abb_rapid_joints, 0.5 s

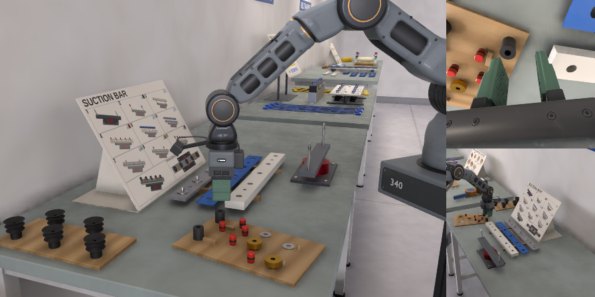R joints 21 49 84 0 47 4, 554 -191 73, 1 0 -100, -43 -90 0, 36. Torso joints 541. Base. Camera 927 612 416, -41 -87 -27, -91 42 0
MoveAbsJ [21.2,48.6,84.5,0.2,46.6,4.3], vmax, fine, tool0;
g_MoveTo 36.0;
Set_torso [540.6];
Set_base [0.0,0.0,0.0];

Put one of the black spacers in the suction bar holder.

MoveAbsJ [19.5,53.6,81.6,0.3,44.9,5.8], vmax, fine, tool0;
